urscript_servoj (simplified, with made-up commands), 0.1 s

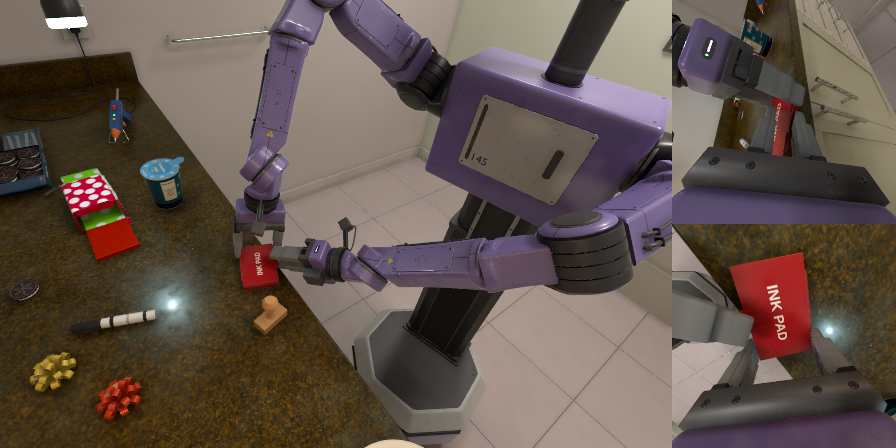R joints 140 33 0 113 111 31 -31, 468 -353 928, 13 -3 -99, 82 -56 13, 72. L joints 89 -14 49 75 -50 27 68, 455 -292 939, 30 -89 -33, -34 23 -91, 26. Torso joints 825. Camera 808 93 1525, -60 -43 -68, -64 76 9
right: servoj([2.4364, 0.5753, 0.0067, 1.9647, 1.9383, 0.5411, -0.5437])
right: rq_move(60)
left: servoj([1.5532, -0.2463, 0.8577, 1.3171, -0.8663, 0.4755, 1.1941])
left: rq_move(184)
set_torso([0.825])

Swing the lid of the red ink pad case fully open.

right: servoj([2.4390, 0.5741, 0.0010, 1.9699, 1.9331, 0.5257, -0.5312])
right: rq_move(87)
left: servoj([1.5553, -0.2469, 0.8581, 1.3173, -0.8640, 0.4744, 1.1943])
